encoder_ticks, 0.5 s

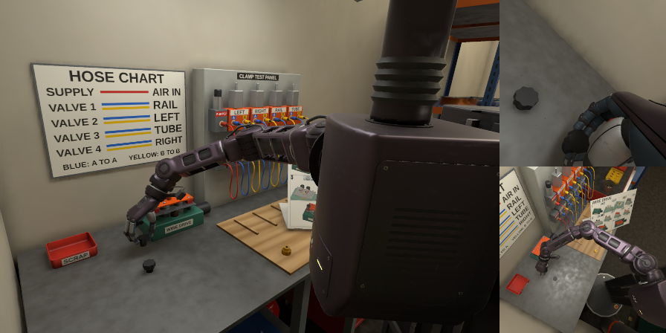R joints 71 64 -93 68 124 -44 -61, 526 -359 53, 0 0 -100, 70 71 0, 25, tips 13 20 105, 20 58 105, 5 58 106, -9 36 47, -18 35 44. Torso joints 725. Base. Camera 203 325 497, 4 -95 -30, -100 -5 4
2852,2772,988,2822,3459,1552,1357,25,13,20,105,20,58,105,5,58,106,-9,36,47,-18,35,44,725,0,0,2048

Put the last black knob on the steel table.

2799,2744,1010,2776,3485,1568,1300,10,13,28,103,20,55,104,5,53,104,-9,36,47,-18,35,44,725,0,0,2048
